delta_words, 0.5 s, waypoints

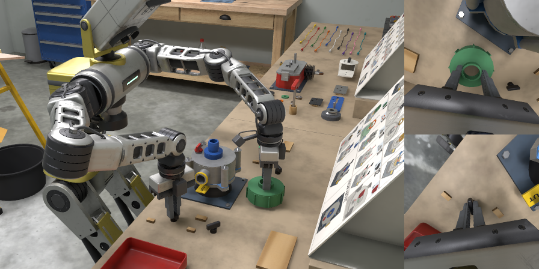R -78 700 942, 0 100 0, 80 0 61, 9. L 177 663 1037, 0 100 0, 8 0 100, 43. Base. Camera 728, 0 45 89, 100 0 0

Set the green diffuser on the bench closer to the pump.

R down 2 tipaway 0 close 9 L down 8 tipaway 0 close 10 B500500500
